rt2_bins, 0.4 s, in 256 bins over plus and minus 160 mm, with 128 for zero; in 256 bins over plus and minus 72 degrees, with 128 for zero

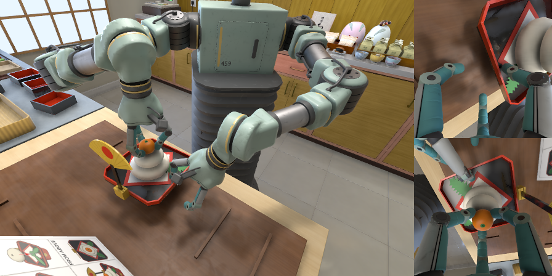R 418 -285 163, 0 0 -100, 11 -99 0, 33, tips 0 -23 145, 19 13 145, -24 12 145. L 475 -184 70, -21 -42 -88, -39 -79 47, 78, tips 0 47 147, 41 -23 147, -41 -24 147. Base. Camera 816 -183 515, -77 10 -63, 8 100 5

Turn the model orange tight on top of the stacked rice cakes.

0 128 128 128 128 128 128 223 128 128 128 128 128 128 128 128 128 131 126 128 128 128 128 113 128 128 128 128 128 128 128 128 128 128 128 128
